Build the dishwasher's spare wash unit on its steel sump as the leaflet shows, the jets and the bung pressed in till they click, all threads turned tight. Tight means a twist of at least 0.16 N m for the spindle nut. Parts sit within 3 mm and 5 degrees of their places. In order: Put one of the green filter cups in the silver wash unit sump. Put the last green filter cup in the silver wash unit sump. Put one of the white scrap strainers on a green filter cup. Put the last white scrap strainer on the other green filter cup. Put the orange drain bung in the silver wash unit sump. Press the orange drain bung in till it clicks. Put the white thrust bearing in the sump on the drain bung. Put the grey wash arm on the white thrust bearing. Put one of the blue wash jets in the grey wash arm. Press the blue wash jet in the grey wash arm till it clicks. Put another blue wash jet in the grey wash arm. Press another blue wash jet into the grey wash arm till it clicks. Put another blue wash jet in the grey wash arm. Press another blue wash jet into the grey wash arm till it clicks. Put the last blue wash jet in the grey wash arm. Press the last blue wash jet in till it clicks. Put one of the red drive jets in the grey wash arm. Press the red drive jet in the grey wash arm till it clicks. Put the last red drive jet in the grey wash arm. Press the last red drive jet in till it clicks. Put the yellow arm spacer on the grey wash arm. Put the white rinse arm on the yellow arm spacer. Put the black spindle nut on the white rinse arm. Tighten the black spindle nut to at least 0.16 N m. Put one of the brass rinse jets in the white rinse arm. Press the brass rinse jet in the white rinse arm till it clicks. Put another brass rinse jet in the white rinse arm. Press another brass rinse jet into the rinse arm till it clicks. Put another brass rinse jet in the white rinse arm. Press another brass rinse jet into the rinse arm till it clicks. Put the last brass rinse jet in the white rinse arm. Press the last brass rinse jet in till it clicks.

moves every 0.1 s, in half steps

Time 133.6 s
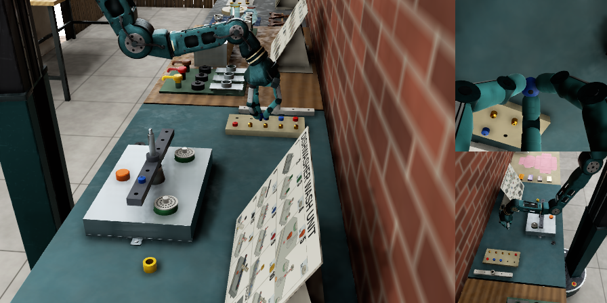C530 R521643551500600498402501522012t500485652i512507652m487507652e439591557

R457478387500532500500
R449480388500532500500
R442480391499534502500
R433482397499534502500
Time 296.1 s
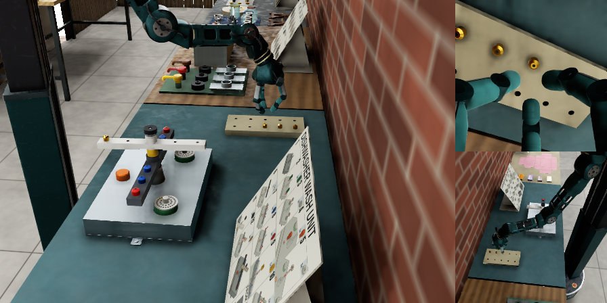C530 R530658595500600500402500520025t500479652i518511652m482511652e451587580

hold
R499502499
hold
hold
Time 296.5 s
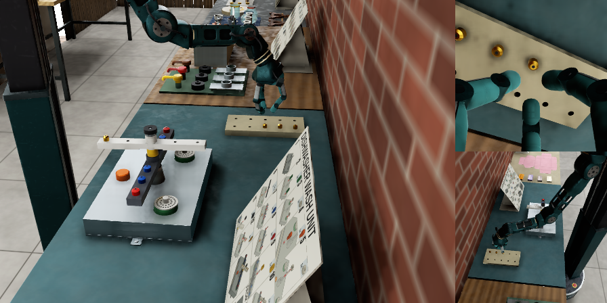C530 R530658595500600500402500520025t500479652i518511652m482511652e451587580

R497522500
R496542499
R497554497
R500556497
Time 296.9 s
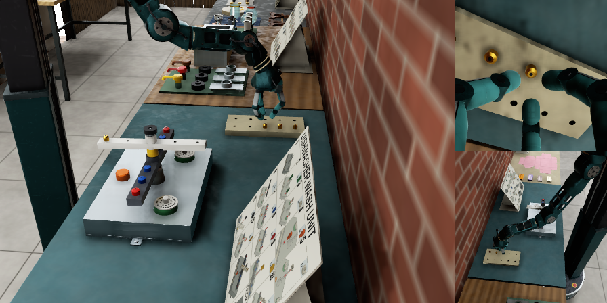C530 R529665595500600500402500520025t500479652i518511652m482511652e453586581

R500548500
R500534500
R501516501
R500506500
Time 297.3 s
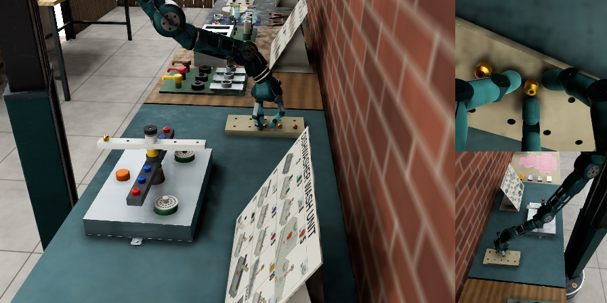C530 R530672595500600500402500520025t500480652i518511652m482511652e457583582

hold
Rt500499500
Rt500502500i499499500m502499500
Rt500504500i497498500m503498500
hold
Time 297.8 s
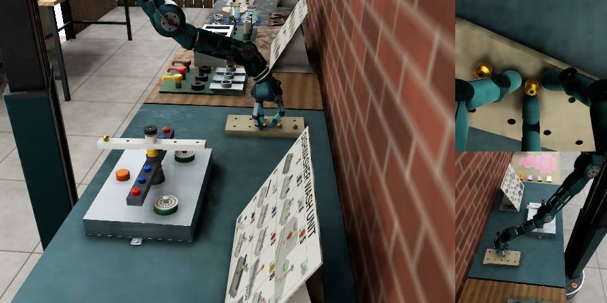C530 R530672595500600500402500520024t500480652i518510652m482510652e456584582

Rt500505500i497498500m504498500
Rt500505500i496498500m504498500
Rt500505500m504498500
Rt500505500i496498500m504498500
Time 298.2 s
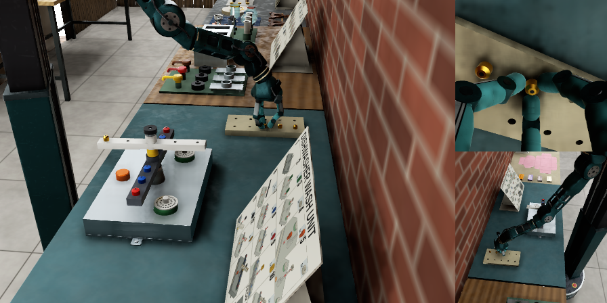C530 R530672595500600500402500520014t500485653i513508652m487507652e456584582

Rt500506499i496498500m504498500
Rt500502499i499500500m501500500
Rt500506497i494496496m506496496
Rt500510494i488493492m512493492
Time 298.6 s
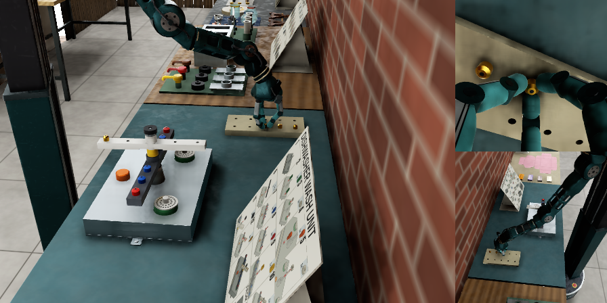C530 R530672595500600500402500520011t500487653i512507652m488507653e456584582

Rt500514493i484491490m516491490
R500502500t500513493
R500488500
R503474500
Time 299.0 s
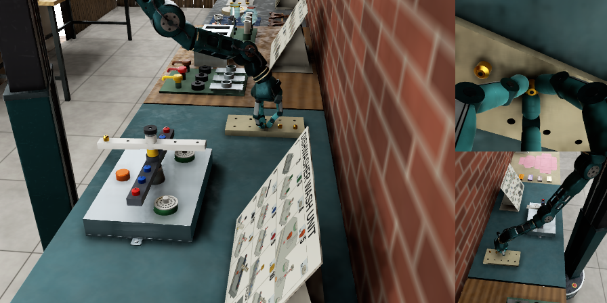C530 R529671595500600500402500520008t500488652i511507652m489506652e456584582

R510460499499502499500t500512494
R520450494497504497500
R530432487496506499500
R534416474496510499500
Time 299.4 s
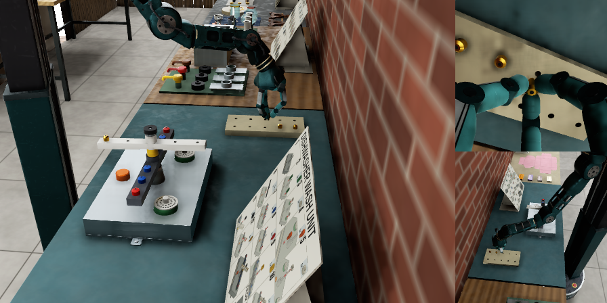C530 R533661593501600498403501522008t500488652i511507651m489506652e454585581

R531402457496514499500
R521398439497516500500
R508402421500518500500
R495412408501522501500
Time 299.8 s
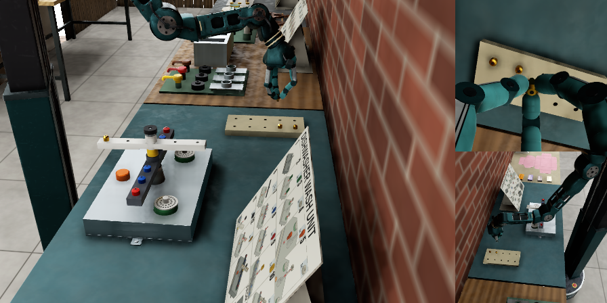C530 R538639582502600497406503533008t500488652i511507651m489506652e455585577

R481424397500524503500
R473432394500522503500
R460446393501522501500
R451452390501524501500
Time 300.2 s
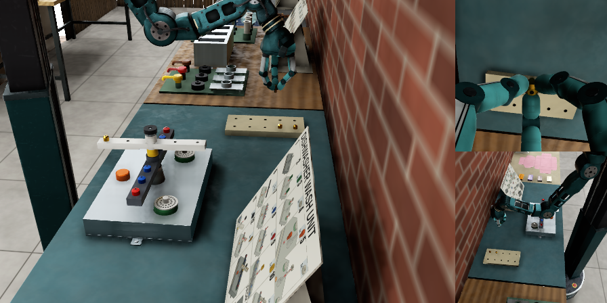C530 R532625560500600498412501548008t500488652i511507651m489506652e453587569

R442460391501526501500
R436466394501526501500
R426472396500526503500
R420478401500524503500
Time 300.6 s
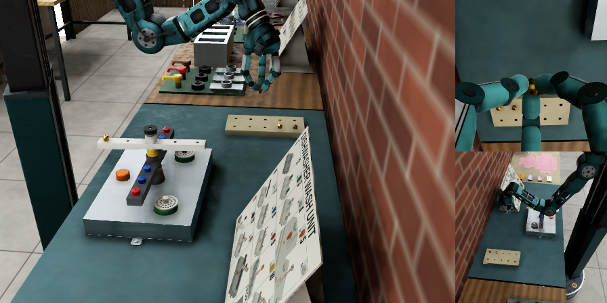C530 R518617537500600499423500564008t500488652i511507651m489506652e447589561

R413484406500526500500
R406488413500526500500
R398492418500528503500
R395494424500528503500
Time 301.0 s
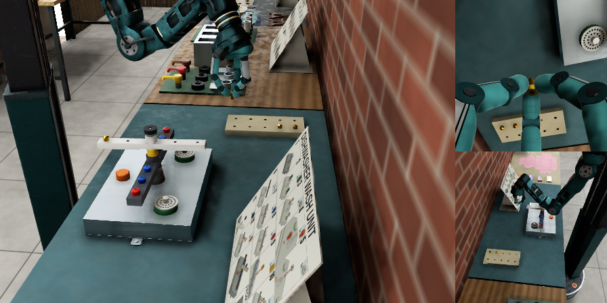C530 R499613519500600500436500577008t500488652i511507651m489506652e438593556

R391500431500528500500
R385504440500530500500
R380508451500530503500
R378512461500530503500
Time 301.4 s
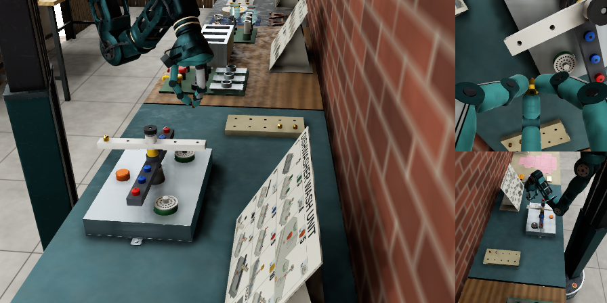C530 R475613506500600501454499589008t500488652i511507651m489506652e426596555

R377518471499532501500
R381524481499532501500
R390532492499528501500
R404538503499524501500
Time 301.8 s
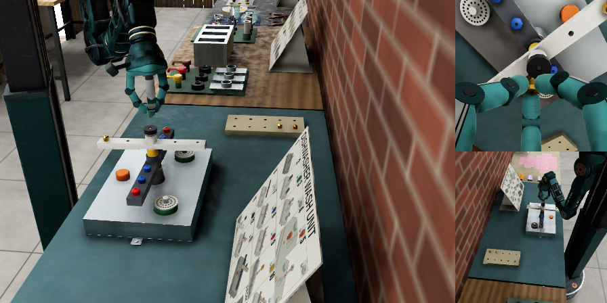C530 R453617502500600501472499596008t500488652i511507651m489506652e414598563

R424544512499518501500
R444550517499514501500
R465548519499508501500
R480538514
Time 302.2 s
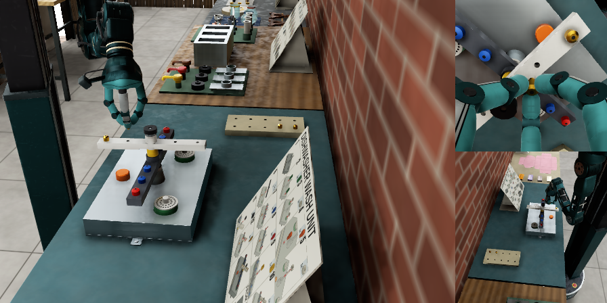C530 R437627505500600500485500599008t500488652i511507651m489506652e407598575

R493522507
hold
hold
hold
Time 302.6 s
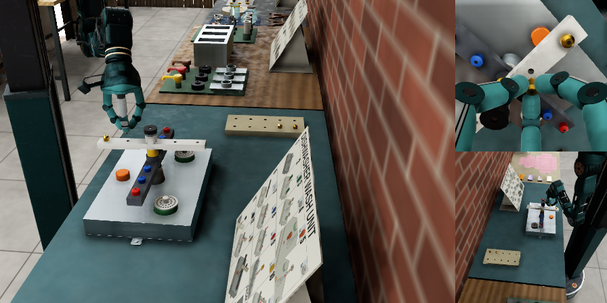C530 R436630506500600500485500599008t500488652i511507651m489506652e406598577

R500514500
R501524499
R500526500
R500520500
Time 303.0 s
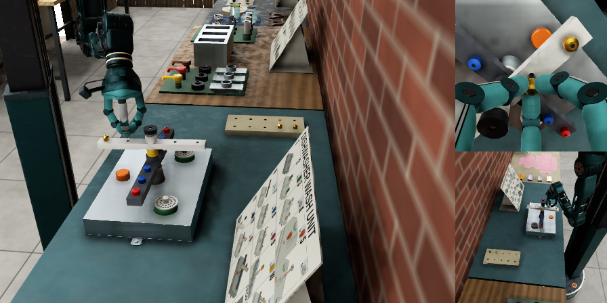C530 R436633506500600500485500599008t500488652i511507651m489506652e405597578

R499516499
R500514497
hold
hold
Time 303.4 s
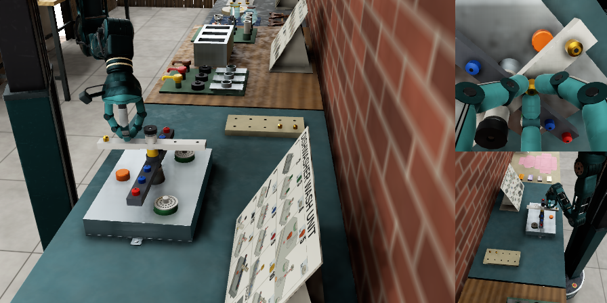C530 R436636505500600500485500599008t500488652i511507651m489506652e405597579

hold
hold
R501504501t500509496i488494494m512494493
R500506500t500503499i496498498m504498498
Rt500499500i501500500m499500500
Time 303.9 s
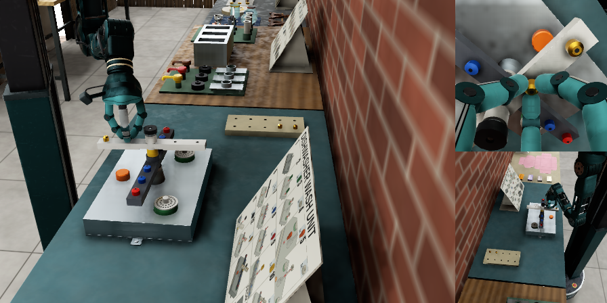C530 R436636506500600500485500599009t500488652i512507652m489506652e405597579

R500502500i501501500m499501500
R500496500t500498500i501501500m499501500
R500490500t500498500i502501500m498501500
R500484500t500497499i503501499m497501499
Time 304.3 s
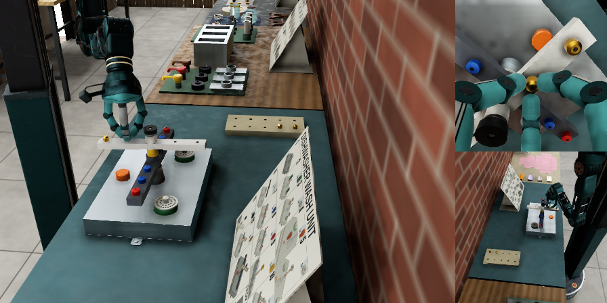C530 R436635506500600500485500599014t500485653i514508652m487508652e405597579

R501484501t500497500i502501500m498501500
R501488501t500497500m498501500
hold
Ri501500501m499501501
hold
Rt500503500i498499500m501499500
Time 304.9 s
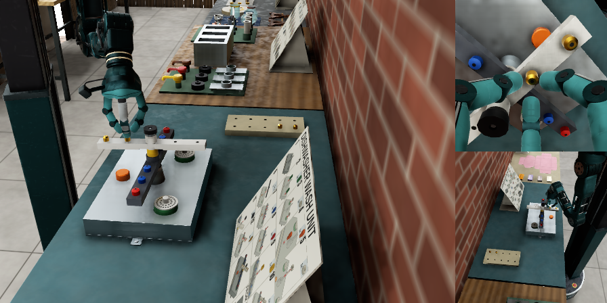C530 R436632506500600500485500599020t500482652i516509653m484509653e405597578

Rt500505500i495497500m504497500
hold
Rt500505500i495497500m504498500
Rt500505500i495497500m505497500
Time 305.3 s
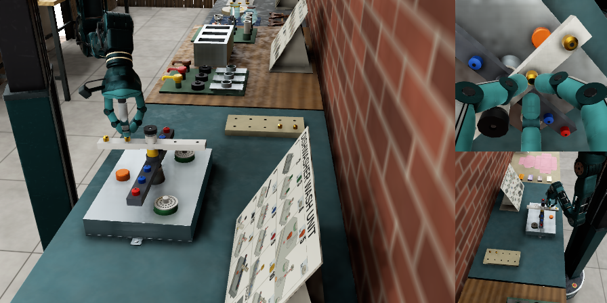C530 R436632506500600500485500599009t500488652i511506653m488507653e405597578

Rt500505500i495497500
Rt500505500i495497500m505497500
Rt500505500i495497500m505497500
R500504500t500501500i498499499m502499499
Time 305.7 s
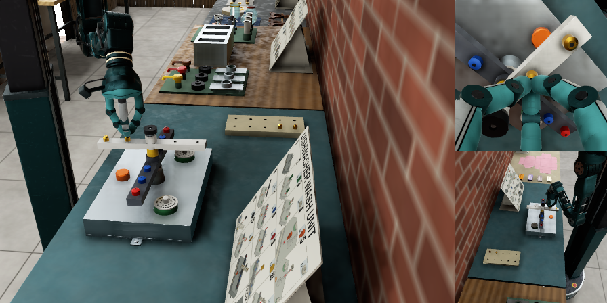C530 R436632506500600500485500599000t500492653i507504654m492504654e405597578

R500512500t500505498i493496496m506496497
R500520500t500506497i492496496
R500524500
R500524500
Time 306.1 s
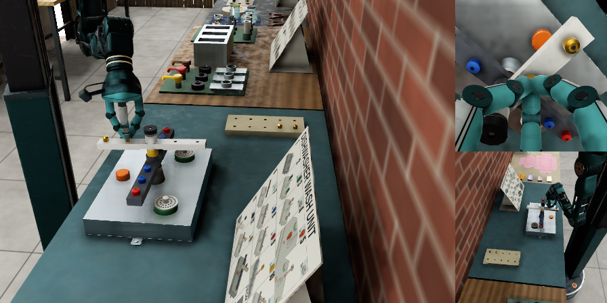C530 R436634506500600500485500599000t500493653i507504654m493504653e405597579

R501530501t500507496i490494494m509495495
R501534501t500507497
R501534501
hold
hold
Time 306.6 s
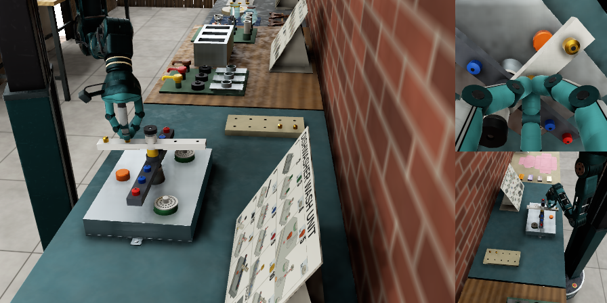C530 R436635505500600498485502599000t500493653i507504653m493504653e405597579

R501534501
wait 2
R503524503t500503499i495497498m505497498
R503510503t500501500i499500500m501500500
R501496501t500499500i501500500m499501500
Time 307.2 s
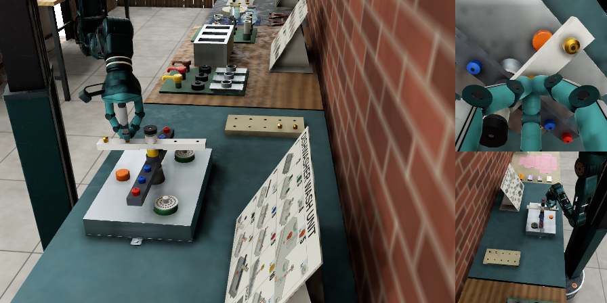C530 R436635505500600499485501599000t500493653i507504653m493504653e405597579

R501482501t500498500i502501500m498501500
R506468503t500498499m498501499
R513458504500496500500t500493499i506504499m494504499
R530452513500490500500t500488500i510506500m490506500
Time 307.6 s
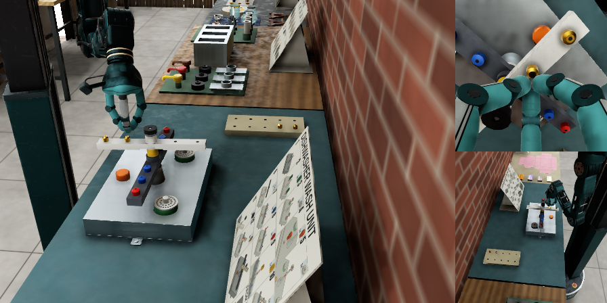C530 R438629506500600500484500599006t500489652i510506653m490506652e406598576

R550452524501482501500
R569460541501474501500i506503500
R582470559501468501500m498501500
R588480579501464501500
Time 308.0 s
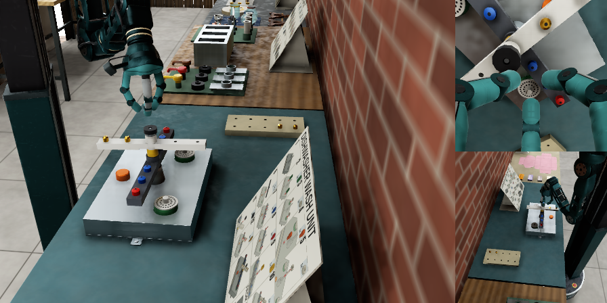C530 R448620512499600500470500595025t500479653i518510653m482511653e408598571

R588488593503462500500
R581498603501460499500
R574506610501460499500
R563516616503460500500
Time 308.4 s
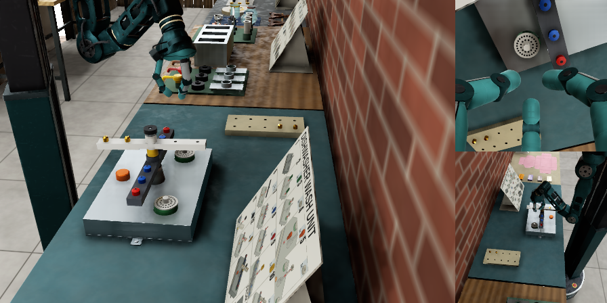C530 R468618534498600499442500582026t500479653i519511653m482511653e408598569

R553524620503460500500
R539534623501462499500
R526544624503462497500
R509556619503462497500
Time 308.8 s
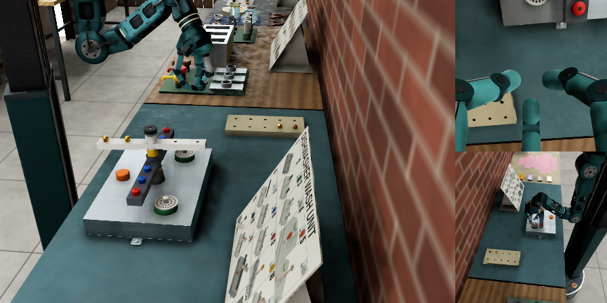C530 R476623556498600499424499565026t500479653i519511653m482511653e406598568

R498564610503464497500
R488566589501470499500
R483562565501478499500
R485552544504484499500
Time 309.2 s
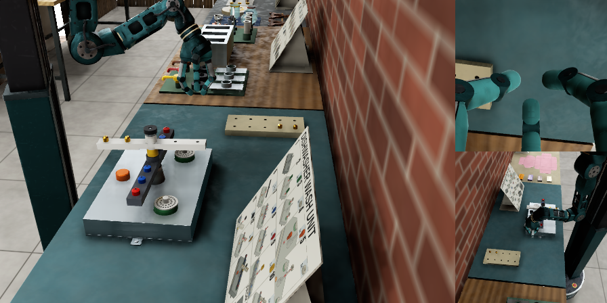C530 R475636579499600498410500544026t500479653i519511653m482511653e401598564

R487538527504490499500
R493520513
hold
R500504500
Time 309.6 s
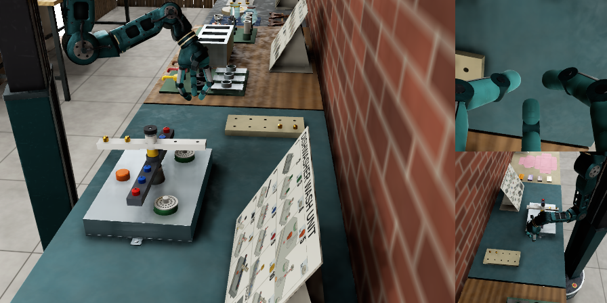C530 R474641582500600500408500540026t500479653i519511653m482511653e399597563

hold
B500500499
B503500491
R500502500500498500500 B509500477
R501502499 B516499460
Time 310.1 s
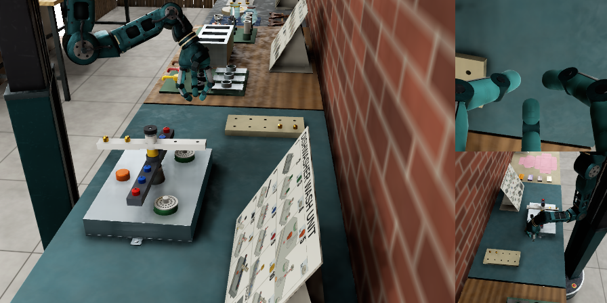C530 R475641581500600500409500542026t500479653i519511653m482511653e400597563

B521499446
B525499436
B528498430
R501502498500502500500 B530498426
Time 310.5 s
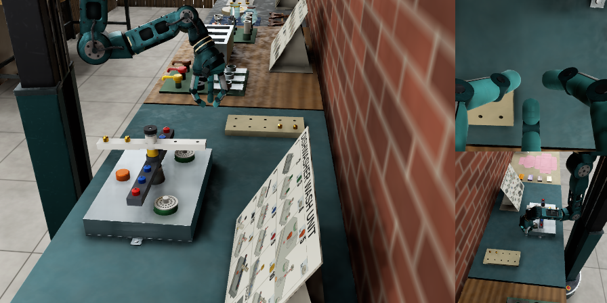C530 R487641567500600500418500557026t500479653i519511653m482511653e409597563

B529498428
B526498436
B522499445
B517499459
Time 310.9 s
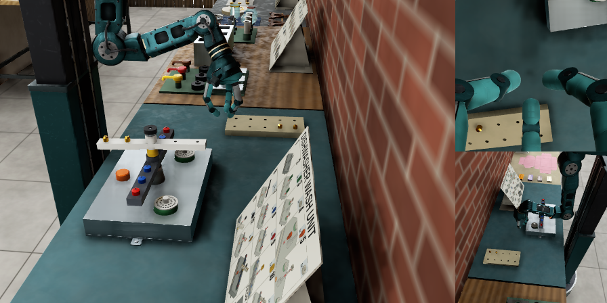C530 R497641550500600500431500572026t500479653i519511653m482511653e420597561

B510499473
hold
R497500503500498500500
hold
